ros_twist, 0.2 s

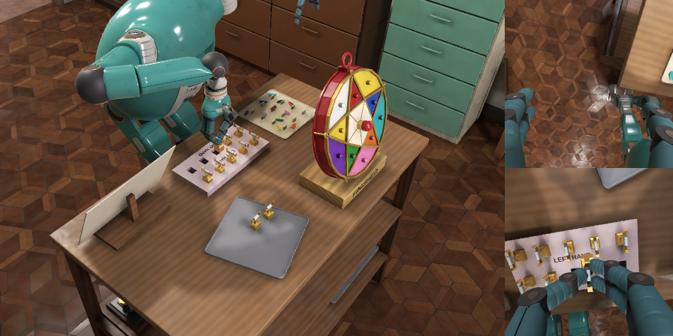R 417 -301 131, 2 -1 -100, -26 -96 0, 0, tips 0 -10 145, 12 7 146, -12 8 146. L 362 379 211, 1 0 -100, 0 -100 0, 126, tips 0 75 145, 12 -74 147, -12 -74 147. Base. Camera 1063 -1255 1090, -35 64 -68, 87 50 2

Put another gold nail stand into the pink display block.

right_twist: {linear: {x: -0.133, y: 0.142, z: -0.080}, angular: {x: -0.01, y: 0.01, z: 0.32}}
right_gripper: {position: 0.000}
right_thumb: {thumb_x: 0.000, thumb_y: 0.000, thumb_z: 0.000}
right_index: {index_x: 0.000, index_y: 0.000, index_z: 0.000}
right_middle: {middle_x: 0.000, middle_y: 0.000, middle_z: 0.000}
left_twist: {linear: {x: 0.000, y: 0.000, z: 0.000}, angular: {x: 0.00, y: 0.00, z: 0.00}}
left_gripper: {position: 0.126}
left_thumb: {thumb_x: 0.000, thumb_y: 0.000, thumb_z: 0.000}
left_index: {index_x: 0.000, index_y: 0.000, index_z: 0.000}
left_middle: {middle_x: 0.000, middle_y: 0.000, middle_z: 0.000}
cmd_vel: {linear: {x: 0.000, y: 0.000}, angular: {z: 0.00}}
